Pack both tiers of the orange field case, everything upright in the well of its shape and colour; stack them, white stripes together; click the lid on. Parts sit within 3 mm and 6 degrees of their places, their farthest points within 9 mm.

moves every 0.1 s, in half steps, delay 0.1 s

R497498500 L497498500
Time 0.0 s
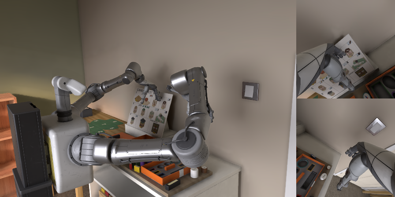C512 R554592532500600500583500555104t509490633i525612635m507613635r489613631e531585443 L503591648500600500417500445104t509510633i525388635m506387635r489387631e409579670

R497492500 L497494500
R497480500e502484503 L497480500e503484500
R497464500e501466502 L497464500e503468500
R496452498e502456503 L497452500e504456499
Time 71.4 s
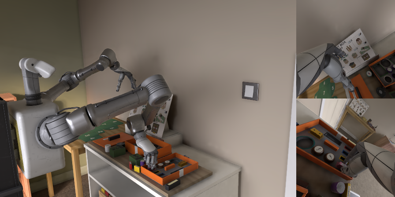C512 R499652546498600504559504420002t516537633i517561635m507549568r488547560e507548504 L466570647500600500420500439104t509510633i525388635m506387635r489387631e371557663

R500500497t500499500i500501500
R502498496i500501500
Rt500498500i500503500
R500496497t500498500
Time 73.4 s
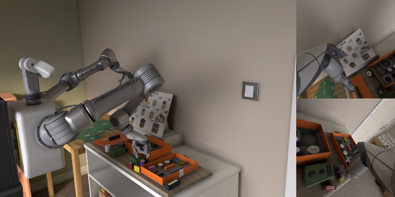C512 R488644558500600500598500480018t515526634i517575636m507547580r489544571e500537512 L466570647500600500420500439104t509510633i525388635m506387635r489387631e371557663

hold
hold
hold
R500508497503500500500
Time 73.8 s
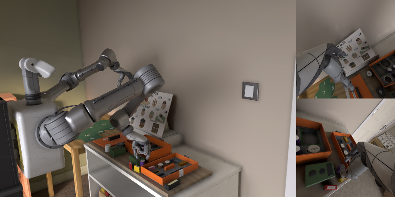C512 R488644558500600500598500480019t515526634i517575636m507547580r489544571e500538512 L466570647500600500420500439104t509510633i525388635m506387635r489387631e371557663

R499518496
R499520496
R500518497t501503500i500498500
R500510497t501506500i500495500
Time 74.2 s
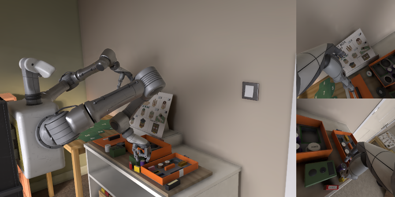C512 R488648558500600501598500480018t515526634i517575636m507547580r489544571e501540513 L466570647500600500420500439104t509510633i525388635m506387635r489387631e371557663

R499504498
Rt501505500i500495500
Rt501504500i500495500
Rt500501500i500498500
Rt501506498i501493498m500500499r500500499
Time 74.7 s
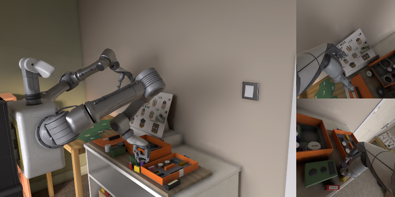C512 R488649558500600501598500480011t515532634i517571636m507547580r489544571e501541513 L466570647500600500420500439104t509510633i525388635m506387635r489387631e371557663

Rt501513496i502487496m500500497r500500497
R499496498t501517494i502483494m500500496
R498486497t501517495r500500497
R498474497t501517495i502483495m500500497r500500497
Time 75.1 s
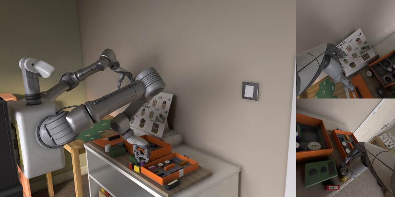C512 R488649558500600501598500480008t516533634i516568635m507547577r489544569e501541513 L466570647500600500420500439104t509510633i525388635m506387635r489387631e371557663

R499454498t502517495m500500497r500500497e491466482
R501440504t502517495m500500497r500500497e487458480
R494438532500502500500t501517495m500500497r500501497
R489446561500506500500t501517495m500500497r500501497
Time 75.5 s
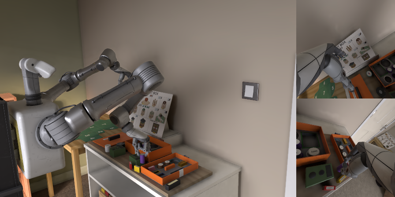C512 R488639559500600501598500480008t516533634i516568636m507547573r489544565e499535510 L466569647500600500420500439104t509510633i525388635m506387635r489387631e371557663

R486460581500506500500t501517495m500500497r500501497
R486472591500506500500t501517495m500500497
R485480592500508500500t501517495m500501497r500501498
R485486592502508499500t501517495
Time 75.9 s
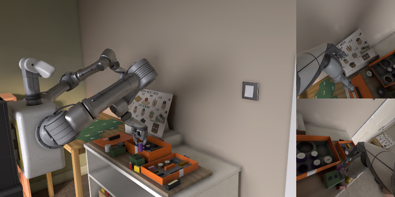C512 R486631575500600500597500476008t516533634i516568636m507547570r489545562e494532519 L466570647500600500420500439104t509510633i525388635m506387635r489387631e371557663

R485492592503506500500t501517495m500501499r500501499
R485498589503506500500t501517495r500501499
R487514585502506499500t501517495
R488530574502506499500t501517495e464542565
